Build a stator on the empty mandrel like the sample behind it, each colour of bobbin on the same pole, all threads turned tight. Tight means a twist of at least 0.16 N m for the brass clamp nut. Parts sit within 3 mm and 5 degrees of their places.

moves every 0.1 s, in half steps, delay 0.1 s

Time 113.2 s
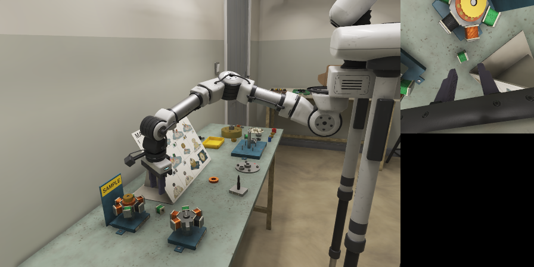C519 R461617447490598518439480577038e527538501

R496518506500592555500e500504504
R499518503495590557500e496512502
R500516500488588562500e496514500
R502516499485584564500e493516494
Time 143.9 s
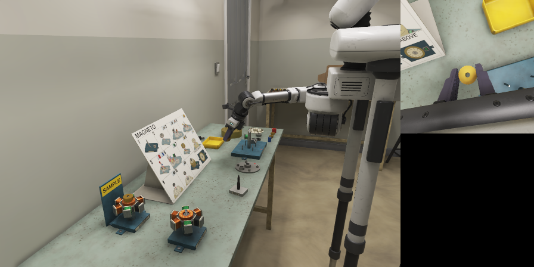C519 R528614562461589523544496590031e642560560

R468486374494468496500
R467488377495468498500
R467488377496466500500
R467488377496466502500
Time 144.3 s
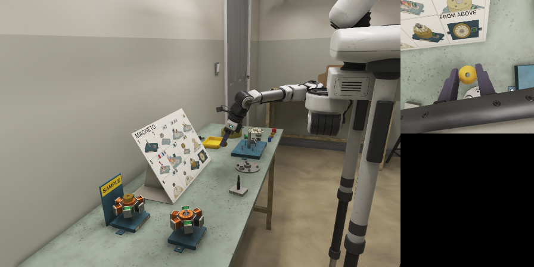C519 R521611536459591510522499597031e630558563

R468488374496466502500
R466490375496466502500
R467492377497468503500
R467492377495468504500
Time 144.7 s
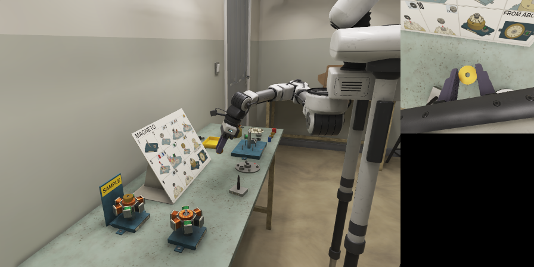C519 R514608509457590498497501600031e612556565

R469490376496468506500
R468492374496470506500
R466492375497468508500
R467494377495466509500
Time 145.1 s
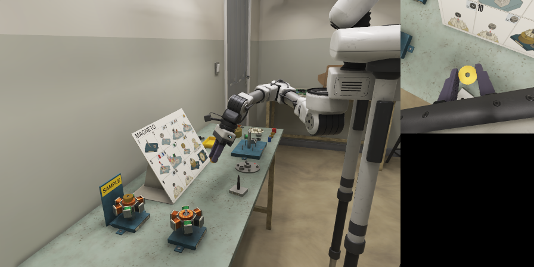C519 R508607482456589486475503597031e589555563

R467494377496466511500
R467494377496468511500
R467496377498472510500
R467498377498476510500
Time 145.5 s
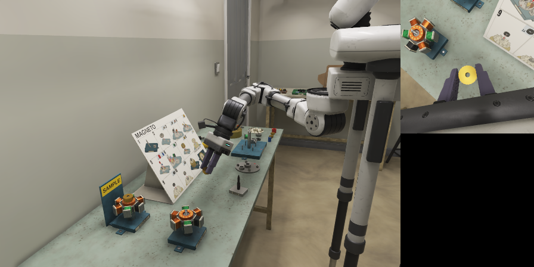C519 R501606456455585473452503588031e566556554

R467500377498482510500
R469504380499488507500
R472512397500494504500
R477518418499498503500
